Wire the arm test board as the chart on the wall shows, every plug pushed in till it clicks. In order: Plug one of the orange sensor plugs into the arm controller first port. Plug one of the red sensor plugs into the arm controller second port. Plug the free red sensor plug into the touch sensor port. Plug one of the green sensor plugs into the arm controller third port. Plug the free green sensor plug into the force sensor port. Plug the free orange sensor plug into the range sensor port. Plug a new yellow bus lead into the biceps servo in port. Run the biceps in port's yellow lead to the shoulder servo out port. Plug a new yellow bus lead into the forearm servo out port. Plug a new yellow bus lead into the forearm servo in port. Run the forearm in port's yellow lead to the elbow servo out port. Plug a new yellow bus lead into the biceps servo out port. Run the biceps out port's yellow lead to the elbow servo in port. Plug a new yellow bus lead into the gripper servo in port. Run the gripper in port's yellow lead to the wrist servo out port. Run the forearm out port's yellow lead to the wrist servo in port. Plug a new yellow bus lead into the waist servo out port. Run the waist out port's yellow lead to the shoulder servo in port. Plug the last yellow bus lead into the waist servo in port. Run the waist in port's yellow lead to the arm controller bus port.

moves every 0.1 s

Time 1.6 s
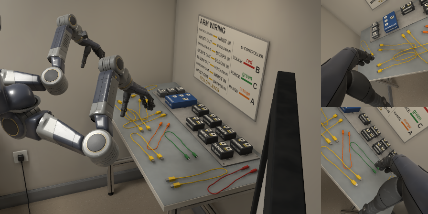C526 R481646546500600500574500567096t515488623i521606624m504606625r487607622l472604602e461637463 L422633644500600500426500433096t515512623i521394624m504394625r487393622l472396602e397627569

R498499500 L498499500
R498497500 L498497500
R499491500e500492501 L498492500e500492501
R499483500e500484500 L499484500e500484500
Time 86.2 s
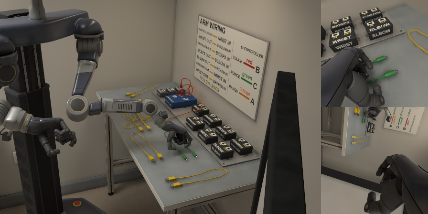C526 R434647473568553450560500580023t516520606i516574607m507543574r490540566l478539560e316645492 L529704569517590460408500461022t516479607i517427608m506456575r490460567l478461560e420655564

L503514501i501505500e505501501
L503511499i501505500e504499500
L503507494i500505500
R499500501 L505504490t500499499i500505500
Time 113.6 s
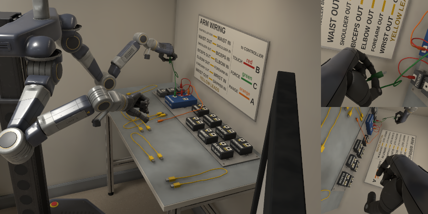C526 R495647536585553505495500600023t516520606i516574607m507543574r490540566l478539560e392645475 L519653725527577558404523514001t518465606i519443609m507455562r490457556l478458550e431665668

L514542527518496512500
L510548520515497513500
L506549512510499510500
L503547507506500506500
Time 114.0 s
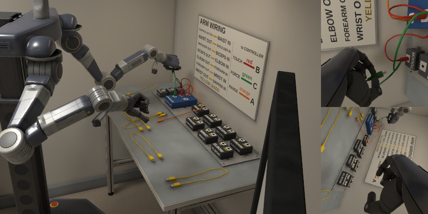C526 R496647536585553505495500600023t516520606i516574607m507543574r490540566l478539560e392645475 L524671736512566574401503513001t518465606i519443609m507455562r490457556l478458550e431666667

L501542503503500503500
L500535501
L500529500
L499522500
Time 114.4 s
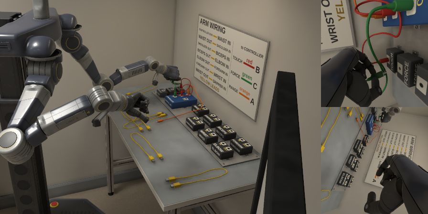C526 R495647536585553505495500600023t516520606i516574607m507543574r490540566l478539560e392645475 L524687737510564576401500513001t518465606i519443609m507455562r490457556l478458550e428668665

L499511500
hold
hold
L499504501
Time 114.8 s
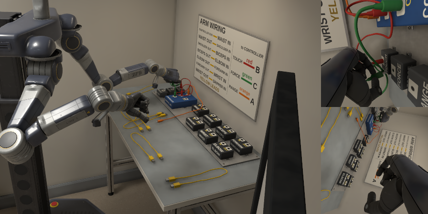C526 R495647536585553505495500600023t516520606i516574607m507543574r490540566l478539560e392645475 L524690737510564576401500513001t518465606i519443609m507455562r490457556l478458550e428668665

L500508502499500501500
L500508501
L499505500
L499505499
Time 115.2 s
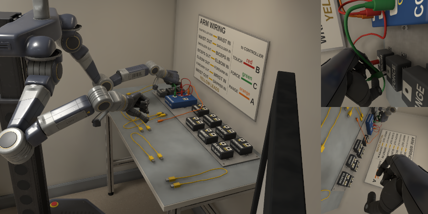C526 R496647536585553505495500600023t516520606i516574607m507543574r490540566l478539560e392645475 L525694737509565576401499513001t518465606i519443609m507455562r490457556l478458550e428668665

L499504499
L498503496
L498503494
L498503492
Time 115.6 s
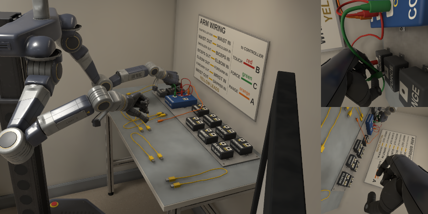C526 R495647536585553505495500600023t516520606i516574607m507543574r490540566l478539560e392645475 L524694737510564576401500513001t517465606i518443609m507455562r490457556l478458550e428668665

L498503491
hold
Lt503481489i504519487
L498504496
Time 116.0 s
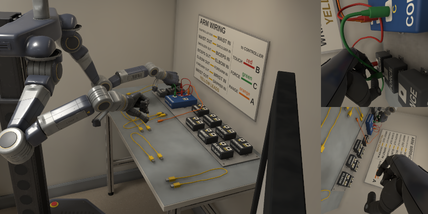C526 R495647536585553505495500600023t516520606i516574607m507543574r490540566l478539560e392645475 L524694735510564576401500513001t517464606i518443609m507455562r490457556l478458550e427669664

hold
hold
Lt504481488i504520486
hold
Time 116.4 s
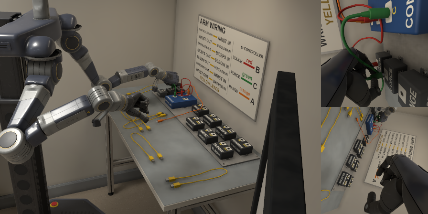C526 R495647536585553505495500600023t516520606i516574607m507543574r490540566l478539560e392645475 L524694735510564576401500513000t516464606i518443609m507455562r490457556l478458550e427669664

hold
L496505496
L495506495
L498506496500500501500
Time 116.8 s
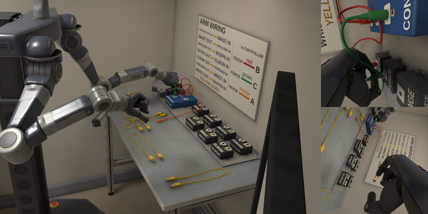C526 R495647536585553505495500600023t516520606i516574607m507543574r490540566l478539560e392645475 L524694734510564576401500513000t516464606i519443609m507455562r490457556l478458550e426670663

L500507497
L499507498
hold
hold
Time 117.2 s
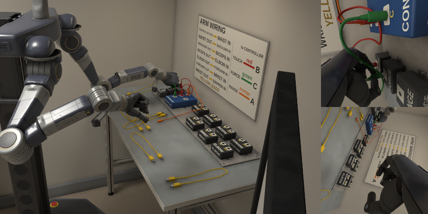C526 R495647536585553505495500600023t516520606i516574607m507543574r490540566l478539560e392645475 L524694734510564576401500513000t516464606i519443609m507455562r490457556l478458550e427669663

L498498500
L498491502
L500488507
L500490509
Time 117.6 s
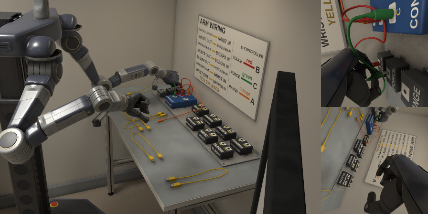C526 R496647536585553505495500600023t516520606i516574607m507543574r490540566l478539560e392645475 L524692735509564576401499513000t517464606i519443609m507455562r490457556l478458550e427669664

L499495506
L499498502
hold
hold
hold
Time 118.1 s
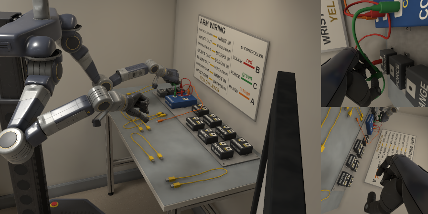C526 R495647536585553505495500600023t516520606i516574607m507543574r490540566l478539560e392645475 L524691737509564576401499513000t517464606i519443609m507455562r490457556l478458550e428668665

L501501503
L503502506
L502503505
L500503501500500499500
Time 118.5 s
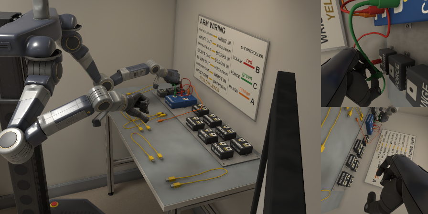C526 R496647536585553505495500600023t516520606i516574607m507543574r490540566l478539560e392645475 L525692738509564576401499513000t517464606i519443609m507455562r490457556l478458550e429667666

L499504500
L499505500
L499505499
L499505498
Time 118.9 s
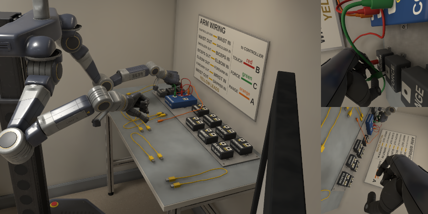C526 R495647536585553505495500600023t516520606i516574607m507543574r490540566l478539560e392645475 L525694738509564576401500513000t517464606i519443609m507455562r490457556l478458550e429668666

L498503496
L498503494
L498503493
L498503493
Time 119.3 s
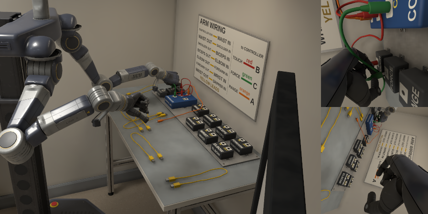C526 R495647536585553505495500600023t516520606i516574607m507543574r490540566l478539560e392645475 L525694736510564576401500513000t516464606i519443609m507455562r490457556l478458550e428668665

hold
hold
hold
L496504494
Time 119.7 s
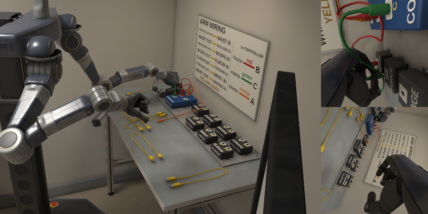C526 R495647536585553505495500600023t516520606i516574607m507543574r490540566l478539560e392645475 L524694736510564576401500512000t516464606i519443609m507455562r490457556l478458550e427669664

L494505492
L496507493
L499507495
L499507497
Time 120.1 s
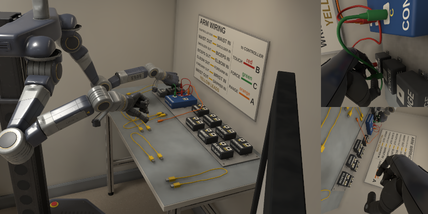C526 R495647536585553505495500600023t516520606i516574607m507543574r490540566l478539560e392645475 L524695734510564577401501513000t516464606i519443610m507455562r490457556l478458550e427669663

L497507498
hold
hold
L496507498
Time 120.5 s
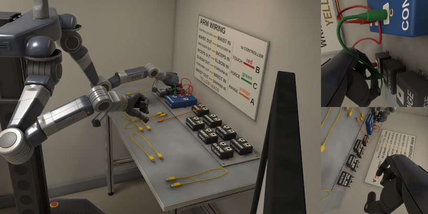C526 R495647536585553505495500600023t516520606i516574607m507543574r490540566l478539560e392645475 L524695734510563577401501513000t516464606i519443610m507455562r490457556l478458550e426670663

L495507499
L495508499
L496508499
L496510499
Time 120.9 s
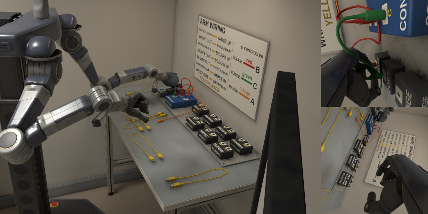C526 R495647536585553505495500600023t516520606i516574607m507543574r490540566l478539560e392645475 L524695734510563577401501513000t516464606i519443610m507455562r490457556l478458550e426670663

L495512499
L495513499
L495514499
L495515500
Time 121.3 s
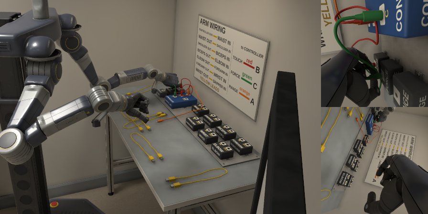C526 R495647535585553505495500600023t516520606i516574607m507543574r490540566l478539560e392645475 L524696734511563577401501513000t515464606i518442610m507455562r490457556l478458550e426670663

L495516500
L495514500
L495514500
hold
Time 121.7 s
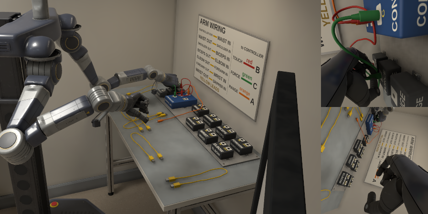C526 R495647535585553505495499600023t516520606i516574607m507543574r490540566l478539560e392645475 L524697734511563577401502513000t515464606i518442610m507455562r490457556l478458550e426670663

hold
hold
L497505500499500501500t505483491i504518487m500501501r500500501l500500501
L499497500500500500500t503495497i501506494m500501505r500500503l501502502
L499496500t502509500i499490497m500501508r500501505l501503505
